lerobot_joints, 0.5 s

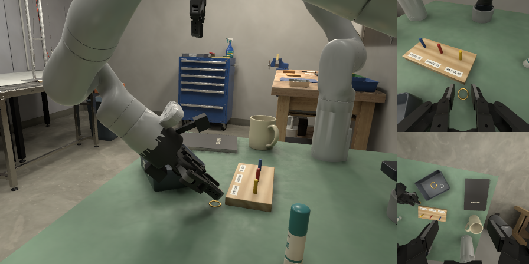R joints -46 31 -82 87 30 88 145, 451 -304 338, 0 0 -100, 0 -100 0, 85. L joints 15 69 -27 65 -8 84 137, 390 -5 44, -72 -18 -67, -23 97 0, 31. Camera 372 518 301, 8 -96 -28, -100 -9 3
{"right_j1.pos": -46.4, "right_j2.pos": 30.5, "right_j3.pos": -81.7, "right_j4.pos": 86.9, "right_j5.pos": 30.2, "right_j6.pos": 88.4, "right_j7.pos": 145.0, "right_grip.pos": 100, "left_j1.pos": 15.0, "left_j2.pos": 69.4, "left_j3.pos": -26.8, "left_j4.pos": 64.6, "left_j5.pos": -8.1, "left_j6.pos": 84.3, "left_j7.pos": 136.7, "left_grip.pos": 36}

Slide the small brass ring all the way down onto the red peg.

{"right_j1.pos": -46.4, "right_j2.pos": 30.5, "right_j3.pos": -81.7, "right_j4.pos": 86.8, "right_j5.pos": 30.2, "right_j6.pos": 88.5, "right_j7.pos": 145.1, "right_grip.pos": 100, "left_j1.pos": 15.1, "left_j2.pos": 71.0, "left_j3.pos": -26.6, "left_j4.pos": 64.6, "left_j5.pos": -7.7, "left_j6.pos": 82.8, "left_j7.pos": 137.3, "left_grip.pos": 36}
